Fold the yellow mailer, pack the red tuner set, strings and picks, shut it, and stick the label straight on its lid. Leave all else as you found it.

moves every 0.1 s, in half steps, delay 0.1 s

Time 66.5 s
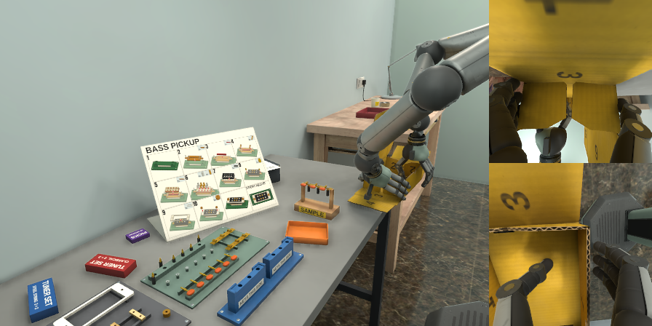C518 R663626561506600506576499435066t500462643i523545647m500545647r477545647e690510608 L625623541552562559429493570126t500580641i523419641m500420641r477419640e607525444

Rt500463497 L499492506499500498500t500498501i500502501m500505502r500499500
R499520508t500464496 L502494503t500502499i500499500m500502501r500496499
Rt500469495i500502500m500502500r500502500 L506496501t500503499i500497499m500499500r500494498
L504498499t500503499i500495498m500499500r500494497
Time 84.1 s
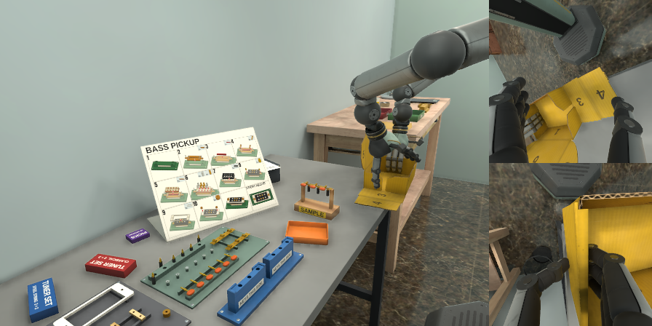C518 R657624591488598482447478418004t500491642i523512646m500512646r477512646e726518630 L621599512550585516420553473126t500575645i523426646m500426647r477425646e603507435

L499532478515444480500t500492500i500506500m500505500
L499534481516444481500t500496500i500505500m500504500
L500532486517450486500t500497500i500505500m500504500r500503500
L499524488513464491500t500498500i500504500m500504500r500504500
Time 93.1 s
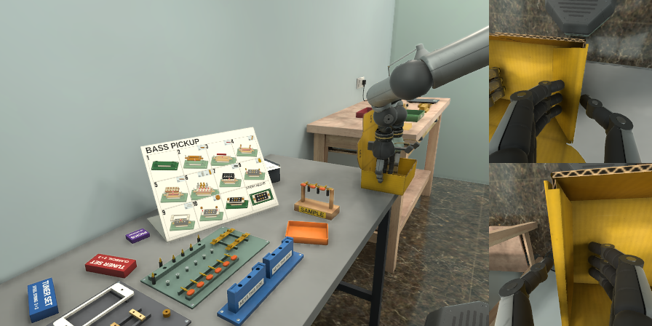C518 R654625591504600508446509416055t500463645i523535646m500536647r477536647e706518620 L627617548508599511443513419027t500524645i523482645m500479646r477480646e606522470

L500538497t500499500i500496502r500499500
L499536496t500501500m500501500r500501500
Rr500498500 L499530496503500500500t500497499i500500501e502508496
L499520496506500498500t500487496i500506499m500507498r500507498
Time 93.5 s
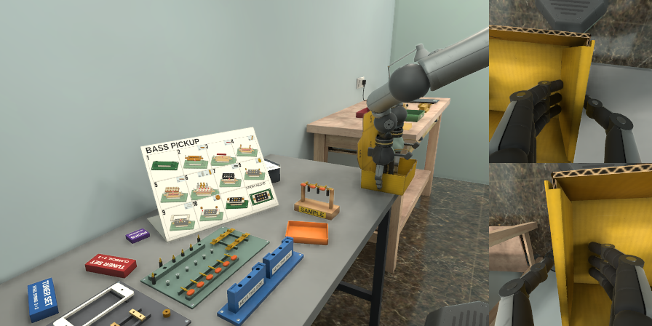C518 R654625591504600508446509416055t500463645i523536646m500536647r477537647e706518620 L627624548505600506442508419027t500524645i523480646m500479646r477479646e608525477

L498510494507500495500t500477490i500513496m500512496r500512496
L497508492508500494500t500470486i500517494m500516495r500516495
Rr500498500 L497506492508500494500t500472486
Ri500507502m500503501 L497506492510500493500i500517494m500515495r500515495
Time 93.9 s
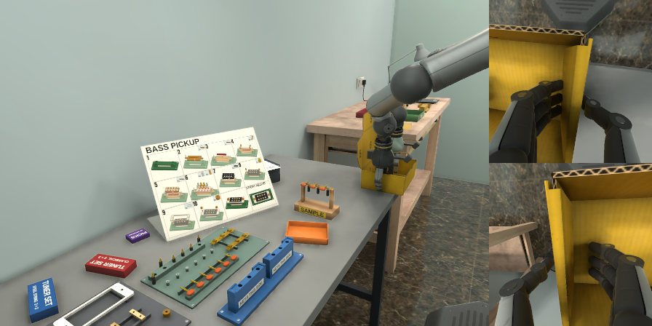C518 R654625591504600508446509416055t500463645i523536646m500536647r477536647e706518620 L627625547508599512443515419020t500519643i523482646m500482646r477482646e607525472

L497506492510500493500r500515495
Rr500497500 L497504492510500493500t500475488i500516494m500514495r500514495
L497502492510500490500
L498500494510500490500
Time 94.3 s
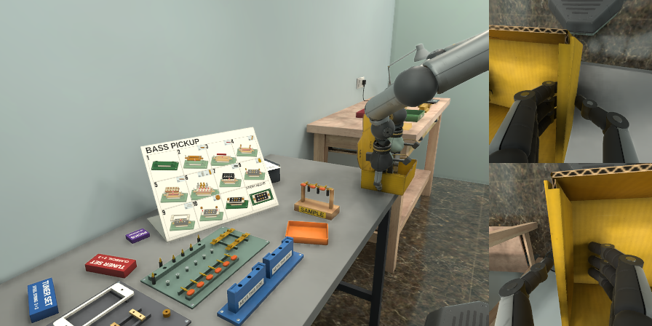C518 R654625591504600507446509416055t500463645i523535647m500536647r477535647e706518620 L626625546514597519444524421006t500512641i523489644m500488644r477488644e607526465

L499498496510500493500t500480490i500512496m500510497r500511497
Rr500500501 L499498496511500495500r500511496
Rr500501500 L500496497511500492500i500514495m500512496r500512496
Rr500502500 L499496496511500492500t500480490r500513495
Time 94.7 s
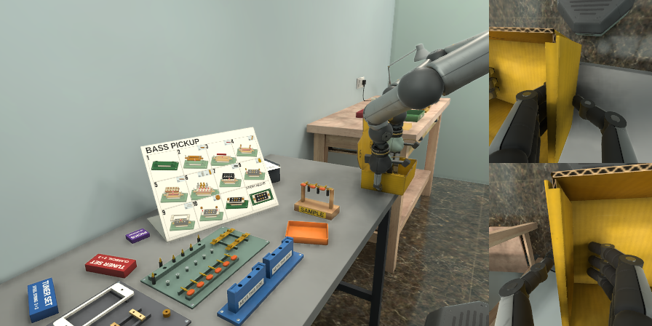C518 R654625591505600507446509416055t500463645i523536647m500536647r477534647e706518620 L625625545519594527445533423004t500510641i523489645m500489645r477489645e607526459

Ri500507501 L498496497510500493500
Rr500502500 L499496498507500495500t500479489i500516493m500514494r500514494
Rr500502500
hold
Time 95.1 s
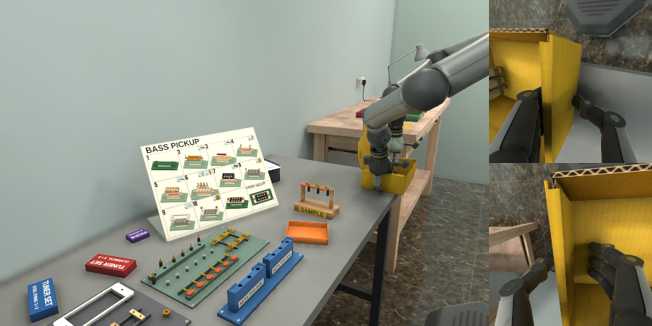C518 R654625591505600507446509416055t500463645i523536647m500536647r477535647e706518620 L625625545523592532447540425004t500510641i523489645m500489645r477489645e607527454

hold
L500502500507500495500t500484493i500514494m500512495r500512495
Rm500502501 L500508500513500491500t500488495i500512495m500510496r500510496
L502512499515500490500t500490497i500511496m500508497r500509497
L502516499513500491500t500492498i500510496m500508497r500508497
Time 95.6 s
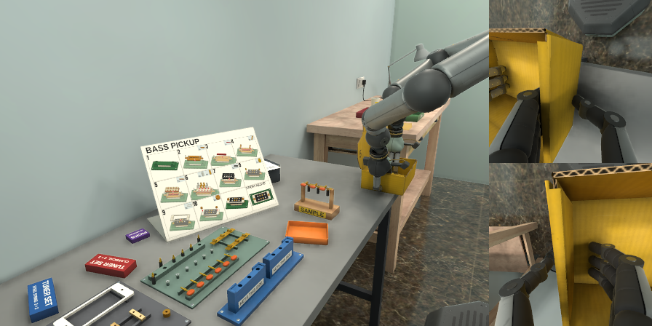C518 R654625591504600507446509416055t500463645i523536647m500536647r477536647e706518620 L625625545526589536448545427004t500510641i523489646m500489646r477488645e608527452

L502520499510500493500t500494499i500510496m500508497
Rr500499500 L502524499507500495500t500492497i500507497m500506497r500506497
Rr500499500 L503526500505500497500t500493498i500507498m500506498r500506498
L503526500i500507498m500506498
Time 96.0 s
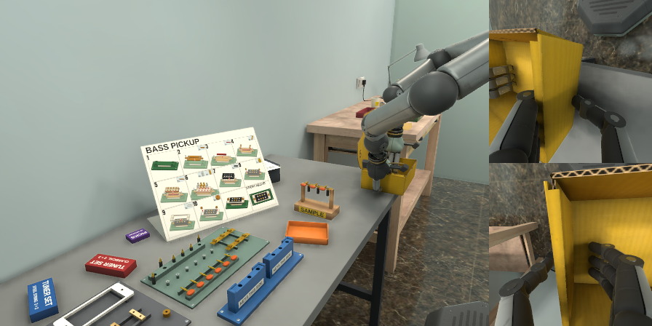C518 R654625591504600508446509417055t500463645i523536647m500536647r477536647e706518620 L625626545530585543451552430005t500510641i523488646m500487646r477487646e609528449

Lt500495499m500506498
Rm500502500 Li500507498
hold
Lr500506498
R506512498r500501500 Lt500493499i500508498m500507498r500508498
R506506498503502498500 L503520500496500501500t500490497i500510497m500509497r500510497
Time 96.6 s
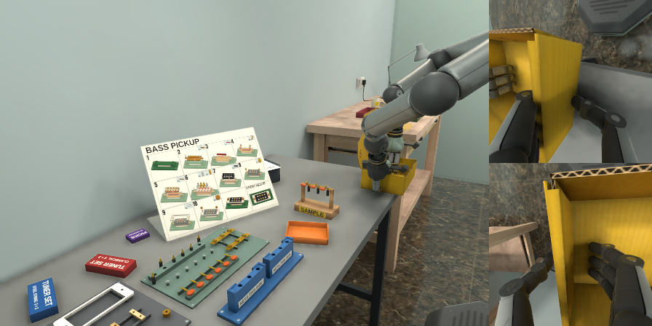C518 R654625591504600508446509417055t500463645i523536646m500536646r477535646e706518619 L625626545530585543450552431005t500509640i523487646m500486645r477486646e609529449

R507496500503506498500m500501501e493492497 L506518501487500507500t500489497i500511497
R504474499e492480503 L507514503480498514500
R502446499500504500500t500498500i500505500m500501500r500502500e491458511 L507508503474498519500
R500402500i500498499e483404522 L507504503472500520500
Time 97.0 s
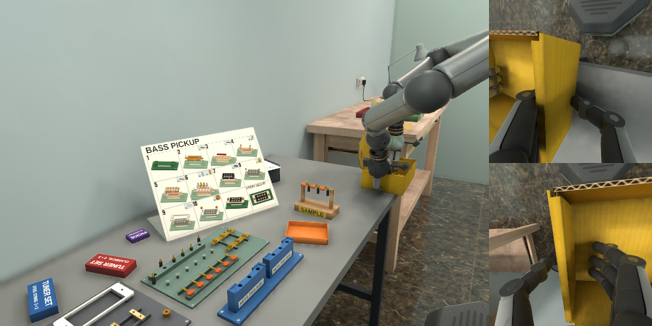C518 R655621591506599509443510418057t500463645i523542648m500537647r477536646e705516620 L625626545523592533447540425004t500508640i523487646m500486646r477486646e608528453

R500372500t500497500r500503500e477364519 L506502501476500517500
R494384502t500496500i500498499m500502500r500503500e485382510 L496504498485500510500t500489495i500509496r500509497
R482416503496500501500t500497500i500499500r500502500e488418501 L487506495
R457440509492502503500t500495500i500503500m500505500r500505500e488444497 L465506493
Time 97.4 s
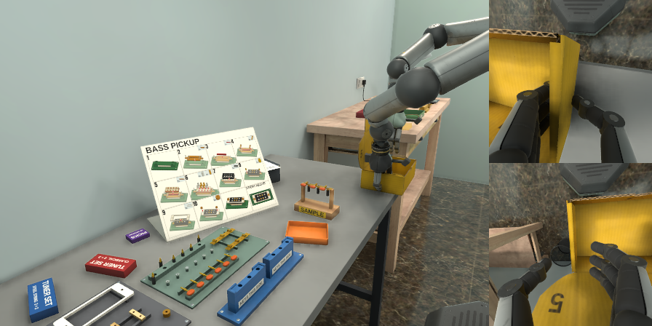C518 R654598592505600508443509419061t500460645i523540647m500539647r477539646e702493624 L624626545514597520444525421004t500509642i523488646m500488645r477487646e607526463

R438454513492502506500t500495500i500504500m500505500r500505500 L445506492498500501500
R432462514490500507500 L427506494
R440464516492500506500t500499500i500501500m500501500r500501500 L415504492
R464464518495502503500t500496500i500503500m500503500r500503500 L405504491
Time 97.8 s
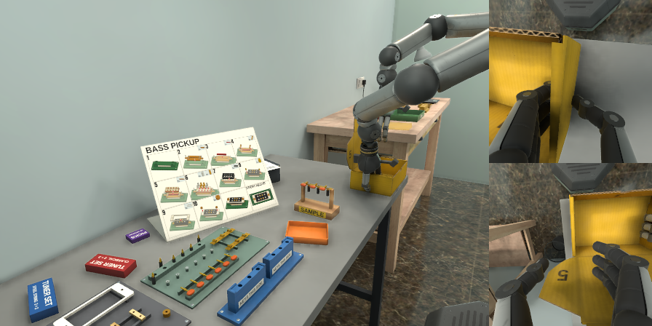C518 R640588594501600501442502419070t500456645i523543647m500543647r477543646e700485623 L612626544514597520444524421004t500509641i523488645m500487645r477487646e606524463

R489466523498504501500i500503500r500503500 L400504490t500487494i500508498m500507498
R506466533501506502500 L401504492
R517464544500506500500e522470514 L401504492498500501500
R524466551500506500500t500497500i500503500m500503500r500503500e530468518 L407504493
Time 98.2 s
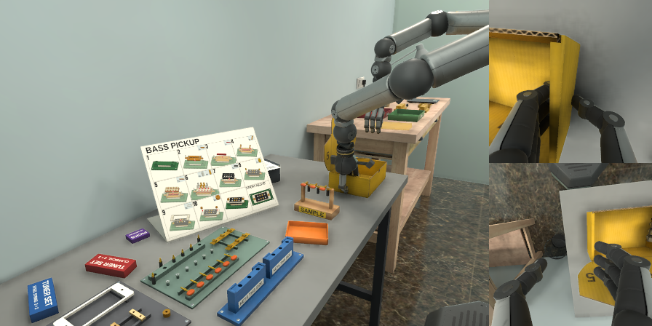C518 R638580600500600500439500421075t500453645i523545647m500545647r477545646e702481623 L590626543514597520444524421004t500509641i523488646m500487646r477487646e605521467

R530470555500508500500e538476522 L414504493498500501500t500491496i500507498m500506498r500507498
R529476548500506500500 L431504493t500497498i500502499m500502499r500502499
R523480540500506500500 L445504492t500501500i500499500m500499500r500499500
R516486526 L467502494
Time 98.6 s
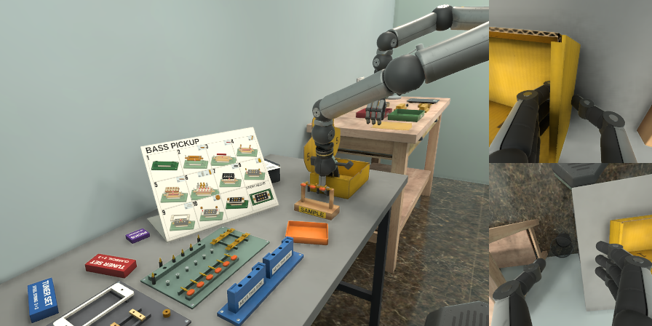C518 R643574612500600500435500424079t500451645i523548647m500548647r477548647e710475628 L573626542515597519443524421005t500509641i523487646m500486646r477486646e606519478

R508494511 L484502494t500501500i500499500m500499500
R504498502 L495502496t500501500i500499500r500500499
Lt500504501i500497500m500497500r500498500
Lt500510502i500492500m500493500r500494500
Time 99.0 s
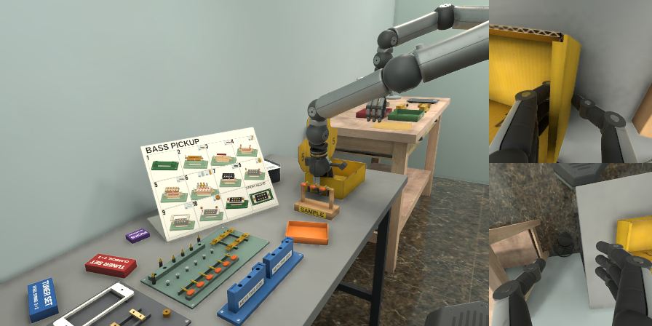C518 R645573615500600500435500424079t500451645i523548647m500548647r477548647e713474630 L569626542514597519443524421008t500510641i523486646m500485646r477484646e607519484

Lt500516503i500489500m500489500r500489500
L505496497t500517502i500487500m500488500r500485499
L505494497t500517502i500487500m500488500r500487500
L505490497498500501500t500520501i500488500m500488500r500489500
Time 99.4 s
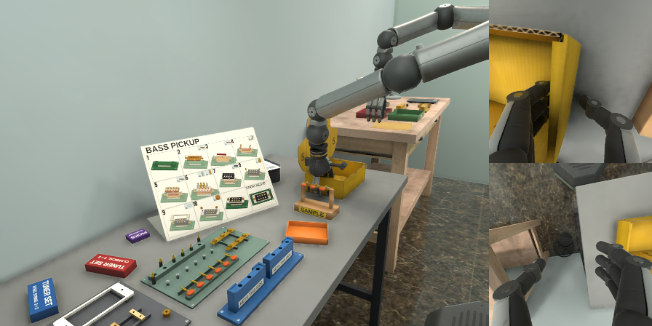C518 R645573615500600500435500424079t500451645i523548647m500548647r477548647e713474630 L569626542514597519443523421032t500523644i523474647m500474646r477472646e607519484

L504484495497500502500t500523501i500488500m500488501r500490501
L503462493490500507500t500520500i500488500m500487500r500489500
L504438492484500512500t500511500i500490500r500491500
L503420488482500513500t500503500e480448490
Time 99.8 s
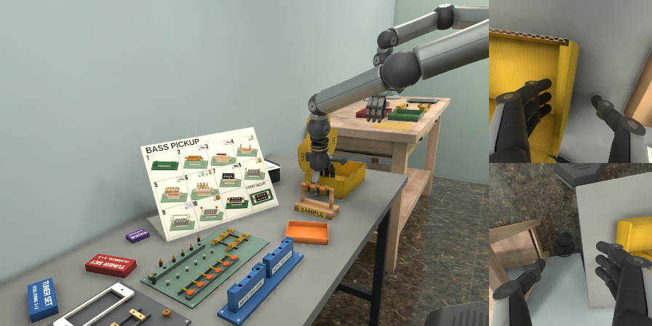C518 R645573615500600500435500424079t500451645i523548647m500548647r477548647e713474630 L569620541510599514443517420067t500545645i523461647m500460647r477460647e605516481

L502414482482500513500
L498420480484500512500
L497438482487500509500
L497464490
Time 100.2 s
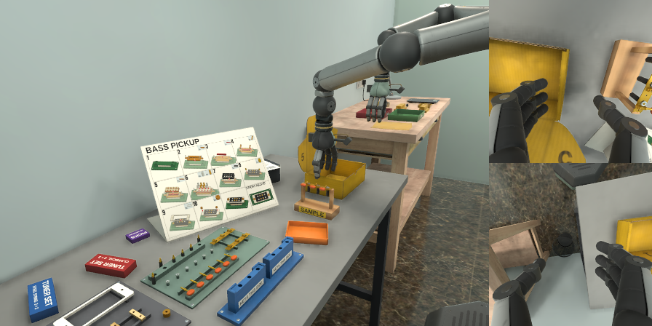C518 R645573615500600500434500424079t500451645i523548647m500548647r477548647e713474630 L568603538501600502442502419072t500546645i523456647m500456646r477456646e601505477

hold
L503498498
hold
L504496495
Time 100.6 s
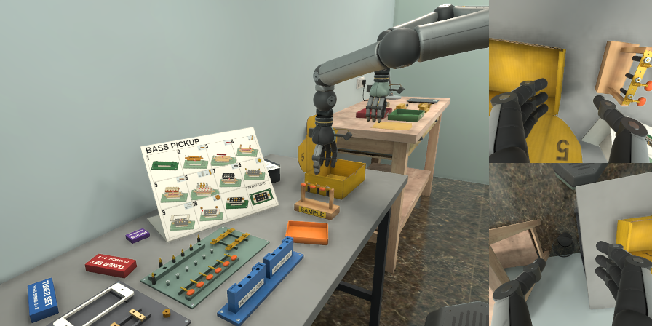C518 R645573615500600500435500424079t500451645i523548647m500548647r477548647e713474630 L568601537500600500442500419072t500546645i523456647m500456646r477456646e600503476

R504498499 L509488479500498500500
R506496501 L517476458500496500500e489480457
R510496503 L523464429500492500500e483460428
R513494505 L531458406500488500500t500501500i500498500m500498500r500498500e487456403
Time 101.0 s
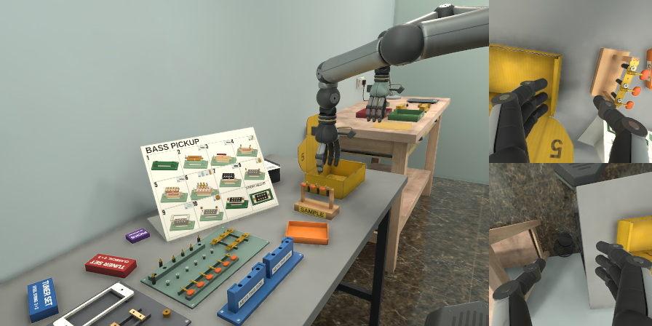C518 R645573615500600500434500424079t500451645i523548647m500548647r477548647e713474630 L570597531500600500443499418072t500546645i523456647m500456646r477456646e599501470

R517494507 L534466392502486499500t500502500e495468393
R519494509 L533478388500484497500
R522496514 L528488381499480498500
R523494515 L524492375500476500500
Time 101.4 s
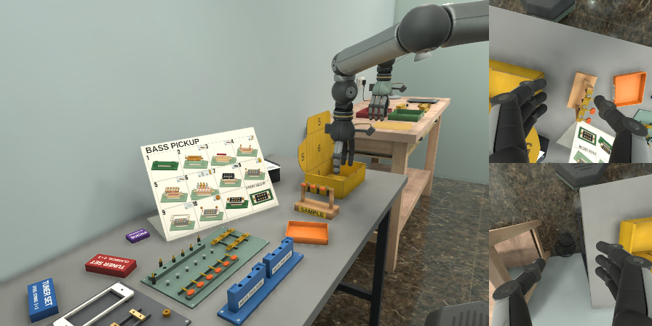C518 R648572617500600500434500424079t500451645i523548647m500548647r477548647e716474631 L577591507500600500453500412075t500547645i523455647m500455646r477455646e598493446

R527494517 L520496370502474499500
R529492516 L520498370502472499500
R530492518 L520498373502468499500
R530494518 L518498374502464499500
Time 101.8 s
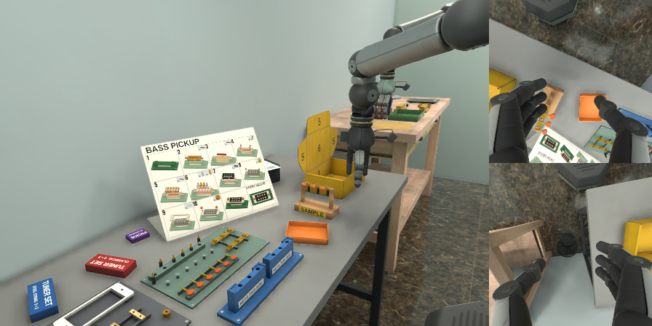C518 R654571621500600500434500424079t500451645i523548647m500548647r477548647e722473634 L581590479500600501473501404075t500547645i523455647m500455646r477455646e607492419

R530494521 L518498374499464498500
R530492521 L518498374499464498500
R530492521e522484504 L518498374502464499500
R530494521e520474500 L518496374503464500500
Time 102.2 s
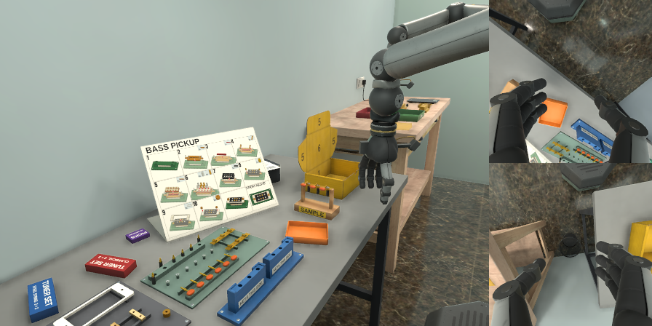C518 R660570625500600500434500424079t500451645i523548647m500548647r477548647e728473636 L585590452500600502500502400075t500548645i523455647m500455646r477455646e622490398

R530492518e521482502 L520494370500466500500
R529492516e523494505 L520494373500470500500e576490448
R527494517e521498505 L518496374500472500500e575492457
R524496517 L518498374501474502500e572492463
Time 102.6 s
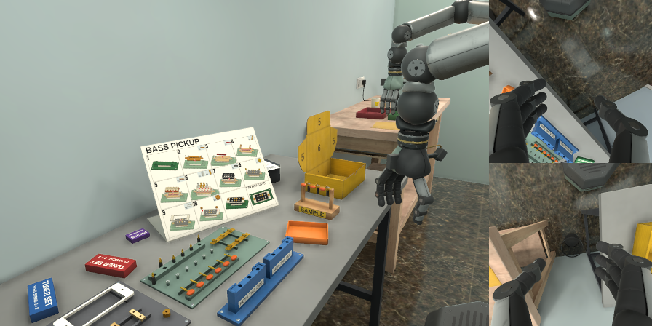C518 R665568629500600500434500424079t500451645i523548647m500548647r477548647e734469637 L588589423500600503525503403075t500548645i523455647m500455646r477455646e641487383

R523496515 L519500378500480500500
R521496512 L516500385500484500500
R518496512 L513502385500486500500
R514496510 L514504392498486501500
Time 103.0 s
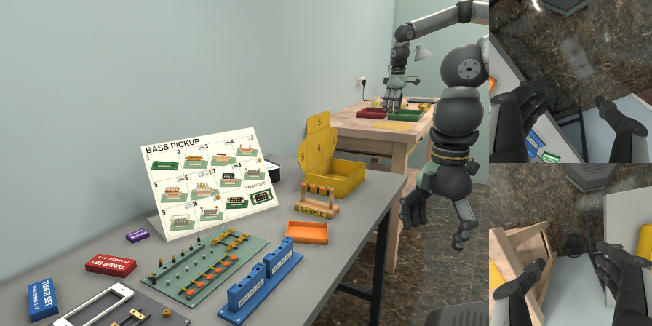C518 R670567632500600500434500424079t500451645i523548647m500548647r477548647e738469638 L592590397499600503539503408075t500548645i523455647m500455646r477455646e655485377

R510496507 L512502413498490501500e523500491
R508498504 L508502443500494500500
L505500472
hold
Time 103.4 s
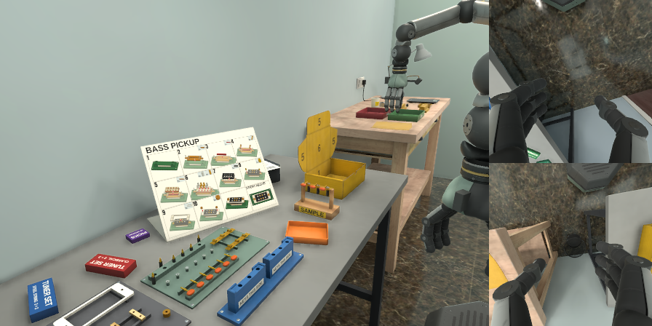C518 R671567634500600500435500424079t500451645i523548647m500548647r477548647e740469638 L594591380499600503546503411075t500548645i523455647m500455646r477455646e660484375

L503498500
hold
hold
hold
hold
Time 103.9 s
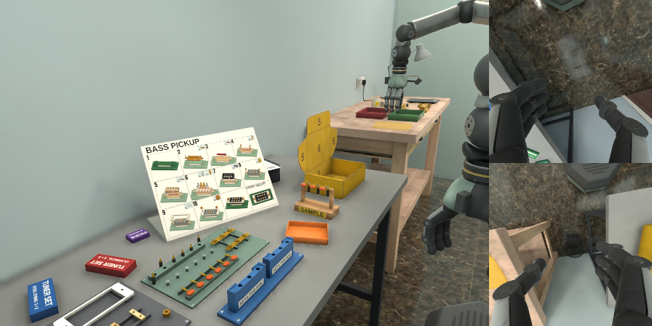C518 R671567634500600500435500424079t500451645i523548647m500548647r477548647e740469638 L594591380499600503545503411075t500548645i523455647m500455646r477455646e660484375

R504500502
hold
hold
hold
B500501499
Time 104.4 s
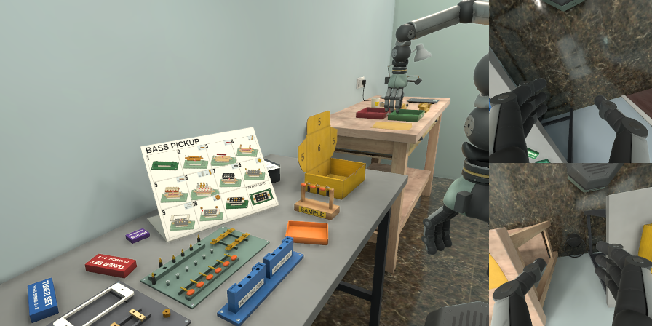C518 R671567634500600500434500424079t500451645i523548647m500548647r477548647e741469638 L594591380499600503545503411075t500548645i523455647m500455646r477455646e660484375

B500505496
B500512491
B500519486
B500525482
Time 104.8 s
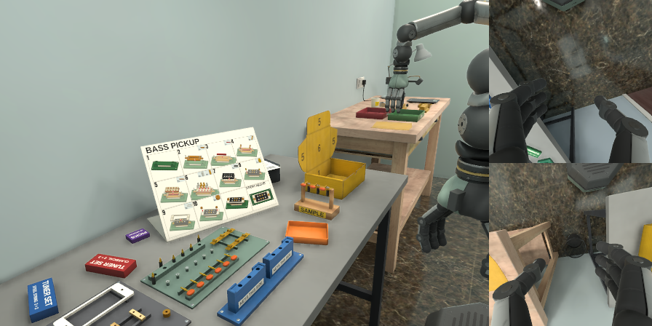C518 R672567633500600500433500426079t500451645i523548647m500548647r477548647e741469636 L590590380499600503544503410075t500548645i523455647m500455646r477455646e657484374

R498496494500500500500 B500531478
B501536474
B501541470
B501545466
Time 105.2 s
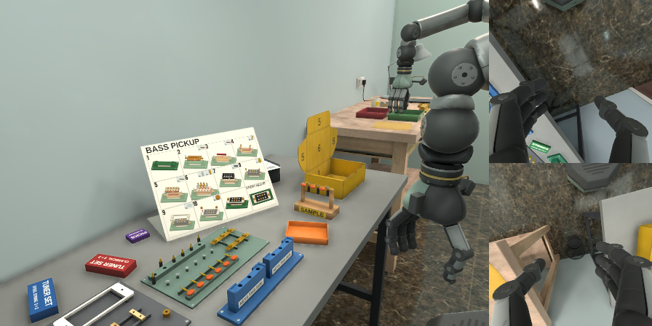C518 R673567625500600500428500431079t500451645i523548647m500548647r477548647e742469625 L573591379499600503537503407075t500548645i523455647m500455646r477455646e641484369

R502500499 B501549463
B502554460
B502557458
B502561455
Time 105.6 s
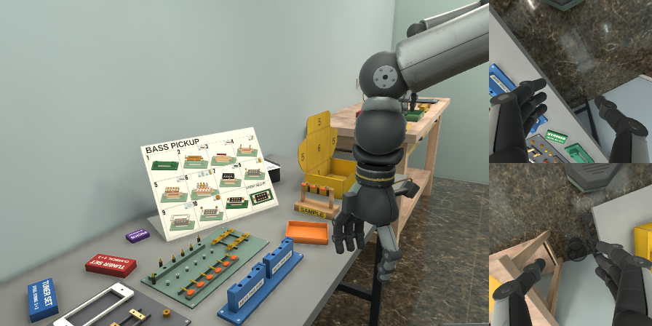C518 R675567614500600500420500440079t500451645i523548647m500548647r477548647e743469607 L547590381500600503526503404075t500548645i523455647m500455646r477455646e614484364

B502562454
B502565452
B502565451
B503566450
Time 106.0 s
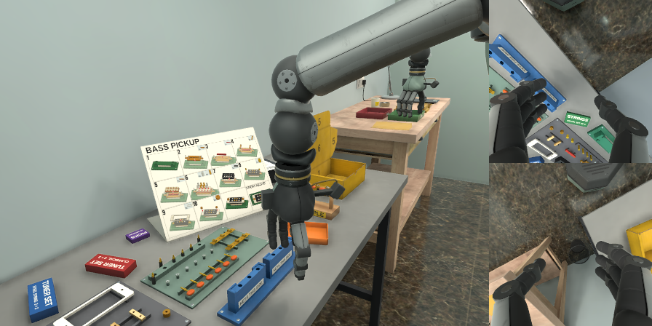C518 R674567600500600500413500452079t500451645i523548647m500548647r477548647e741469583 L514591388500600503512503401075t500548645i523455647m500455646r477455646e579484361

B503565451
B503566451
B502564453
B502562455
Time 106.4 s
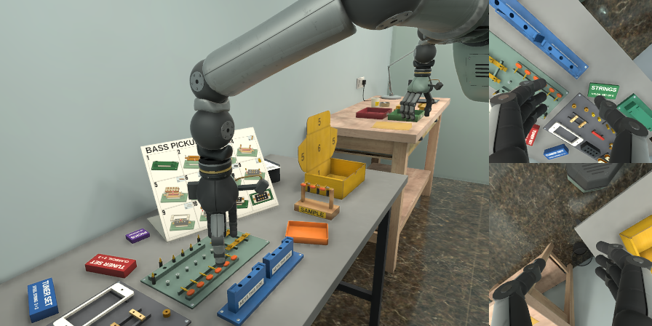C518 R672567585500600500406500465079t500451645i523548647m500548647r477548647e736469559 L481591400501600503497503400075t500548645i523455647m500455646r477455646e542484364

L503496498501500502500 B502559456
L504496499 B502556458
B501552461
B501549464
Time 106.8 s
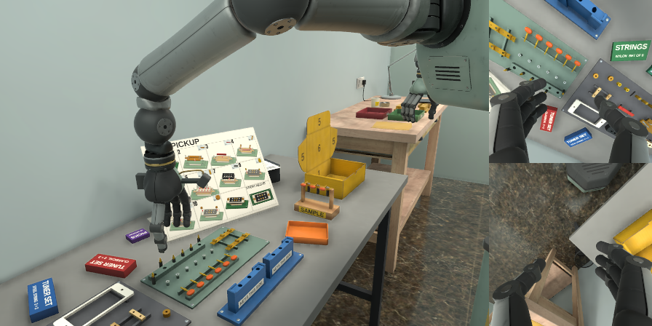C518 R667567573500600500402500478079t500451645i523548647m500548647r477548647e727469538 L454591414501600504484504401075t500548645i523455647m500455646r477455646e509484370

B501545466
B501540470
B500534475
B500529479
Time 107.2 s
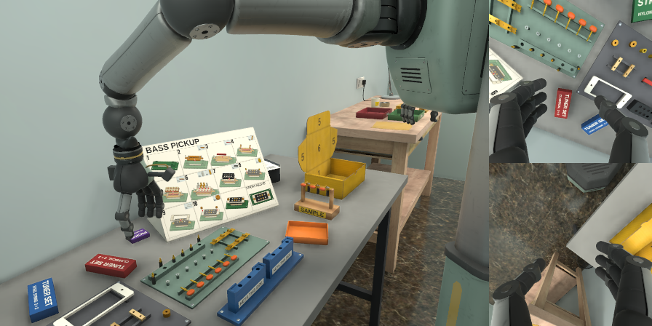C518 R663567564500600500401500488079t500451645i523548647m500548647r477548647e719469522 L436591427501600503474504403075t500548645i523455647m500455646r477455646e485484378

B500523483
B500517487
B500510492
hold
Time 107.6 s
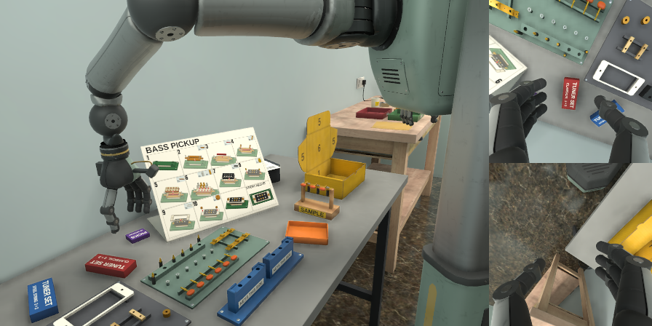C518 R661567560500600500400500492079t500451645i523548647m500548647r477548647e714469514 L427591434501600503470504405075t500548645i523455647m500455646r477455646e472484383

hold
hold
hold
hold
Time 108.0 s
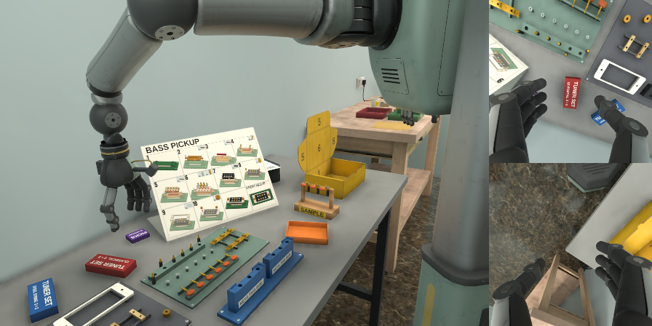C518 R662567560500600500400500493079t500451645i523548647m500548647r477548647e714469514 L428590434501600503469503405075t500548645i523455647m500455646r477455646e471484384

hold
L490510500
L481524504
L467540506
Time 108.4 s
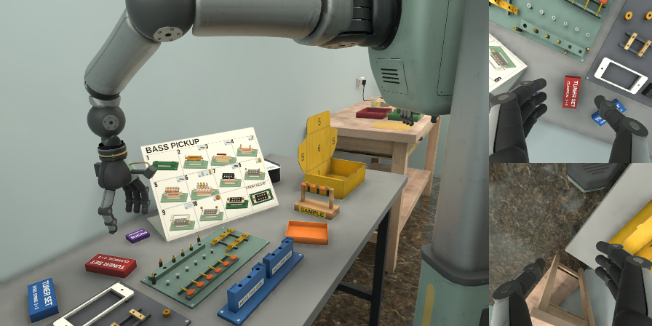C518 R661567560500600500400500493079t500451645i523548647m500548647r477548647e714469514 L426593435501600503469504405075t500548645i523455647m500455646r477455646e471484385

L455554510
L449560512
L451558510
L460544506501502502500
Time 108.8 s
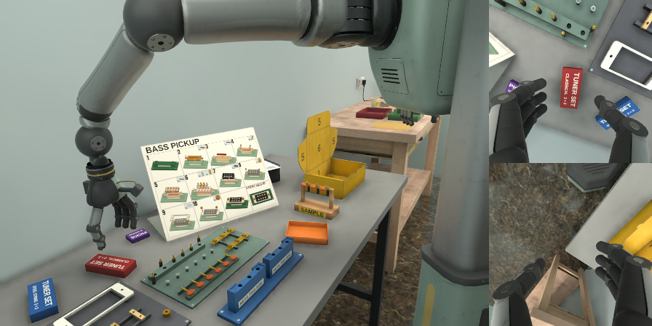C518 R661567560500600500400500493079t500451645i523548647m500548647r477548647e714469514 L416605437502600503469504405075t500548645i523454647m500454646r477455646e465487398

L473526504
L490510500
L499502498
hold
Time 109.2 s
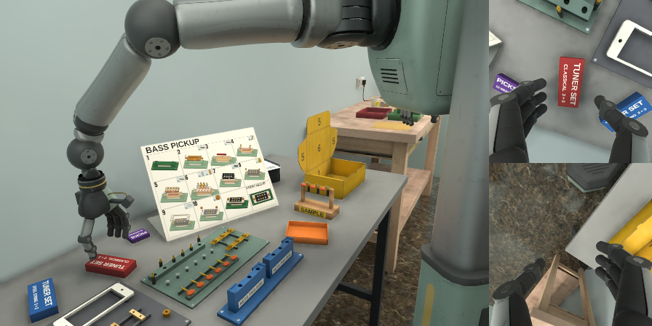C518 R661567560500600500400500493079t500451645i523548647m500548647r477548647e714469514 L410611438502600504469504405075t500548645i523454647m500455646r477455646e462490408

hold
hold
hold
hold
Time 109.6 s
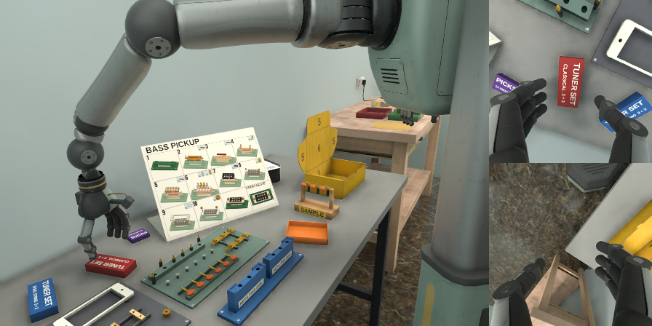C518 R661567560500600500400500493079t500451645i523548647m500548647r477548647e714469514 L410611438501600504469504405075t500548645i523454647m500455646r477455646e462490408

L503496500
hold
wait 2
L500532500t500498500i500501500m500501500r500501500
L498564501500502500500t500495500i500503500m500503500r500503500
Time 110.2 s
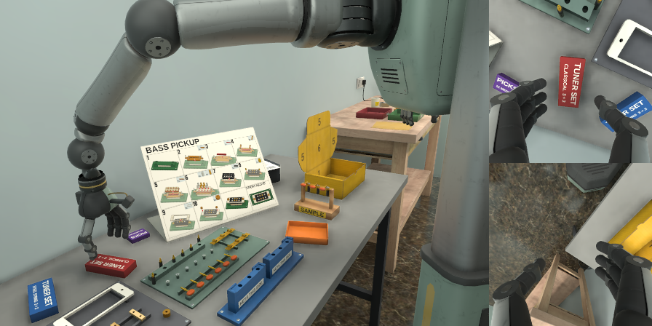C518 R661567560500600500400500493079t500451645i523548647m500548647r477548647e714469514 L410611438501600504469504405075t500548645i523454647m500455646r477455646e462490408

L501562502t500497500
L503544500t500497500i500502500r500502500
L503530498t500494500i500503500m500504500r500504500
L502518496t500499500i500501500m500501500r500501500
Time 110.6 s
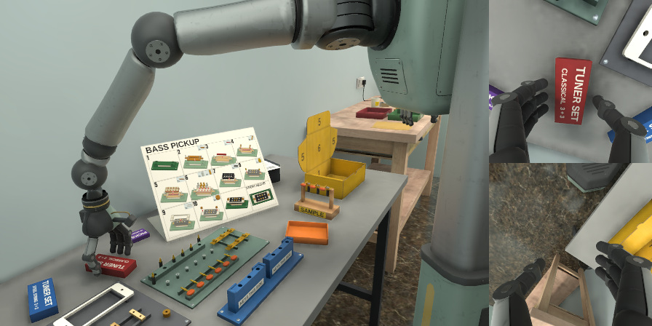C518 R661567560500600500400500493079t500451645i523548647m500548647r477548647e714469514 L410624439502600503468504405070t500544645i523457647m500457646r477457646e461495419

hold
L503500498
hold
hold
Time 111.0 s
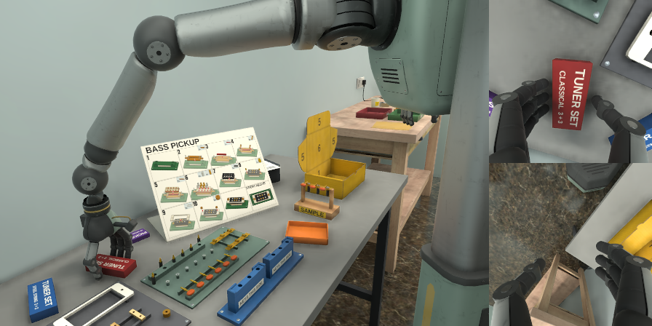C518 R662567560500600500400500493079t500451645i523548647m500548647r477548647e714469514 L410626438502600504468504405067t500543645i523458647m500458646r477458646e461496421

Lt500498500i500502500m500502500r500502500
Lt500495500i500505500m500505500r500505500
hold
Lt500495500i500505500m500505500r500505500
Lt500495500i500505500m500505500r500505500
